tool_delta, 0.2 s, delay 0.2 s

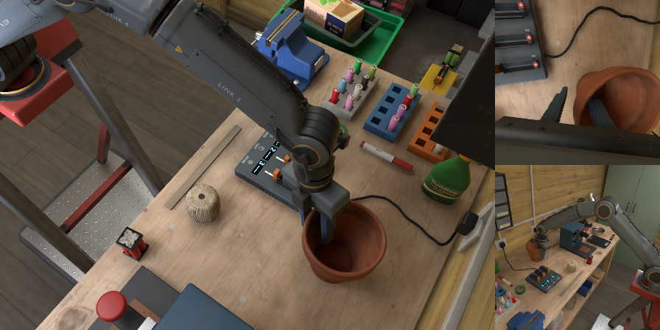R 132 812 350, 13 98 -16, 63 -21 -75, 46. Camera 877, -1 85 53, 100 2 0

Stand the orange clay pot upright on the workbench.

R500500500500500500460
